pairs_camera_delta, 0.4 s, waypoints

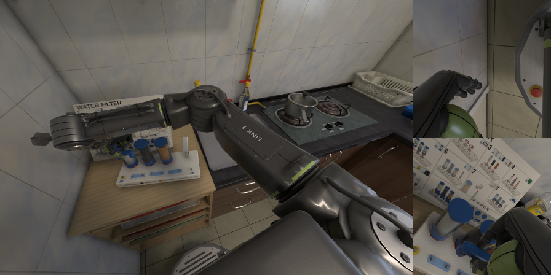R -309 55 507, 1 70 71, -11 -71 70, 5, tips 15 33 124, 16 61 125, 7 45 63, -10 43 56, -22 42 51. L -236 800 540, 53 84 2, 70 -43 -58, 96, tips 15 12 123, 21 -106 124, 4 -106 125, -13 -107 122, -28 -104 102. Base. Head -25 45. Camera 1443, 0 -71 -71

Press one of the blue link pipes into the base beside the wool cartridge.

R: position x=-14 y=+67 z=+69 rotation rx=+0.4 ry=-1.3 rz=-0.6 grip=-5 thumb thumb_x=+2 thumb_y=+15 thumb_z=-5 index index_x=+2 index_y=-15 index_z=-5 middle middle_x=+0 middle_y=+0 middle_z=+0 ring ring_x=+0 ring_y=-1 ring_z=+0 little little_x=+1 little_y=+0 little_z=+0 | L: position x=+0 y=+0 z=+0 rotation rx=+0.0 ry=-0.1 rz=+0.1 | base forward=+0 left=+0 turn_left=+0.0 | head pan=+0.1 tilt=+0.0
